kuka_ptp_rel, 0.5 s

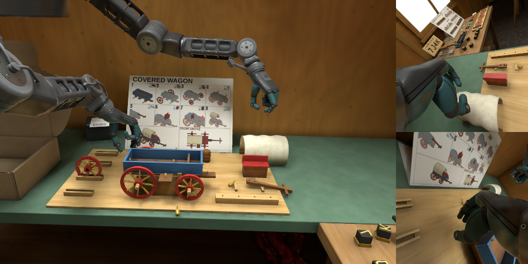R joints 37 25 -104 110 -7 -65 61, 266 46 913, 12 -11 -99, 69 73 0, 28, tips 15 26 124, 24 69 125, 7 68 126, -10 40 66. L joints 42 15 -21 51 50 -60 -42, 694 217 1013, 0 -2 -100, -75 66 -1, 11, tips 17 -29 106, 18 -65 107, 6 -43 74, -10 -40 66. Torso joints 578. Base. Camera 629 -751 1308, -15 92 -37, 98 17 3

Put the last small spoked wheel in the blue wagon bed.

R: PTP_REL {A1 6.90, A2 8.51, A3 -9.31, A4 9.79, A5 -0.75, A6 10.26, A7 -11.58}
R: GRIP(28.0)
L: GRIP(10.3)
